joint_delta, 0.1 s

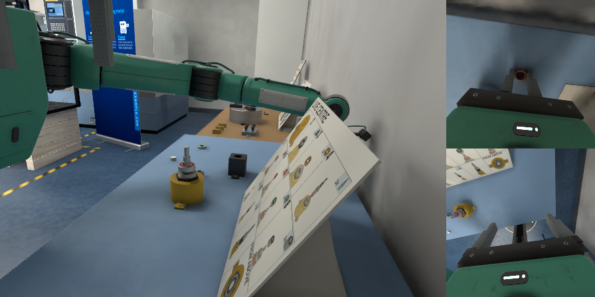R joints 117 34 -83 112 -61 101 -97, 446 -101 341, 0 -1 -100, 0 -100 1, 110. L joints 82 38 -87 45 87 -84 8, 765 453 15, -1 1 -100, 0 -100 -1, 26. Torso joints 607. Base. Camera 665 -331 345, -23 92 -32, 97 26 4

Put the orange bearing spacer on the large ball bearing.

L501501498504497499504474
